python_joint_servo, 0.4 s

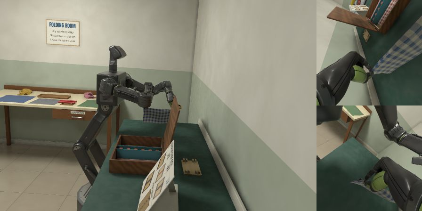R joints 79 21 -80 122 83 -63 1, 291 77 231, 1 1 -100, -14 99 1, 0, tips 15 29 124, 18 43 123, 6 45 63, -10 43 56, -22 42 51. L joints 58 38 -50 106 69 -72 -36, 520 101 231, 39 6 -92, -13 99 1, 0, tips 16 -41 123, 16 -56 124, 6 -45 62, -10 -43 56, -22 -42 51. Torso joints 476. Base. Camera 622 -2127 777, -10 97 -23, 99 12 6
right.servo_j([1.375, 0.375, -1.401, 2.121, 1.445, -1.095, 0.011])
right.gripper.move(0.000)
right.move_thumb(0.015, 0.029, 0.124)
right.move_index(0.018, 0.043, 0.123)
right.move_middle(0.006, 0.045, 0.063)
right.move_ring(-0.010, 0.043, 0.056)
right.move_little(-0.022, 0.042, 0.051)
left.servo_j([1.014, 0.660, -0.867, 1.848, 1.208, -1.249, -0.622])
left.gripper.move(0.000)
left.move_thumb(0.016, -0.041, 0.123)
left.move_index(0.016, -0.056, 0.124)
left.move_middle(0.006, -0.045, 0.062)
left.move_ring(-0.010, -0.043, 0.056)
left.move_little(-0.022, -0.042, 0.051)
torso.move(0.476)
base.move(0.000, 0.000, 0.000)

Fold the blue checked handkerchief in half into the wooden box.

right.servo_j([1.375, 0.361, -1.404, 2.100, 1.449, -1.096, 0.004])
right.move_thumb(0.016, 0.042, 0.120)
right.move_index(0.019, 0.035, 0.119)
right.move_ring(-0.011, 0.042, 0.056)
left.servo_j([1.010, 0.664, -0.864, 1.833, 1.218, -1.242, -0.640])
left.move_thumb(0.017, -0.048, 0.120)
left.move_index(0.017, -0.049, 0.121)
left.move_middle(0.006, -0.044, 0.063)
left.move_ring(-0.011, -0.042, 0.056)
base.move(-0.066, -0.086, 0.000)
